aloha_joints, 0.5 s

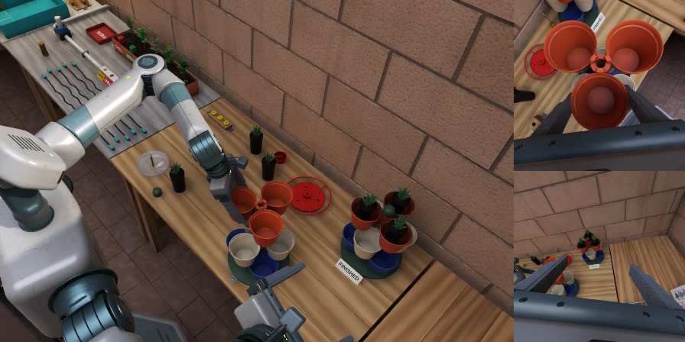R joints 13 87 55 125 104 -96 -133, 409 -472 659, 80 18 -57, 1 -96 -29, 128. L joints 95 26 -93 122 -106 75 58, 547 -6 298, 30 -24 -92, -65 -76 -1, 97. Torso joints 765. Base. Camera 152 -647 1340, 37 53 -76, 84 -55 2
[1.665, 0.449, -1.629, 2.126, -1.848, 1.301, 1.018, 0.76, 0.224, 1.511, 0.959, 2.182, 1.817, -1.678, -2.315, 1.00, 0.765, 0.000, 0.000, 0.000]

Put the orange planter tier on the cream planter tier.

[1.545, 0.445, -1.702, 2.118, -2.014, 1.253, 1.043, 0.69, 0.225, 1.511, 0.960, 2.181, 1.818, -1.677, -2.315, 1.00, 0.765, 0.000, 0.000, 0.000]
